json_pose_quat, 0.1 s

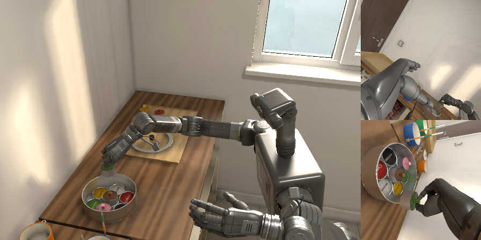R 707 -137 988, 60 -27 -75, 40 91 -1, 3, tips 15 34 124, 16 59 125, 7 45 63, -10 43 56, -22 41 51. L 354 302 1218, 59 -80 -14, -79 -53 -29, 96, tips 15 12 123, 21 -106 124, 4 -106 125, -13 -107 122, -28 -104 102. Base. Camera 465 926 1858, -4 -84 -53, -100 4 1
{"right": {"position": [0.707, -0.137, 0.988], "rotation": [0.346, 0.192, 0.915, -0.076], "gripper": 0.003, "thumb": [0.015, 0.034, 0.124], "index": [0.016, 0.059, 0.125], "middle": [0.007, 0.045, 0.063], "ring": [-0.010, 0.043, 0.056], "little": [-0.022, 0.041, 0.051]}, "left": {"position": [0.354, 0.302, 1.218], "rotation": [0.206, 0.616, -0.437, 0.623], "gripper": 0.096, "thumb": [0.015, 0.012, 0.123], "index": [0.021, -0.106, 0.124], "middle": [0.004, -0.106, 0.125], "ring": [-0.013, -0.107, 0.122], "little": [-0.028, -0.104, 0.102]}, "base": [0.000, 0.000, 0.000]}

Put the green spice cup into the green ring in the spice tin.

{"right": {"position": [0.734, -0.083, 0.986], "rotation": [0.351, 0.151, 0.922, -0.058], "gripper": 0.000, "thumb": [0.016, 0.045, 0.121], "index": [0.018, 0.048, 0.121], "middle": [0.007, 0.044, 0.064], "ring": [-0.010, 0.042, 0.056], "little": [-0.021, 0.041, 0.052]}, "left": {"position": [0.354, 0.303, 1.218], "rotation": [0.206, 0.615, -0.437, 0.623]}}
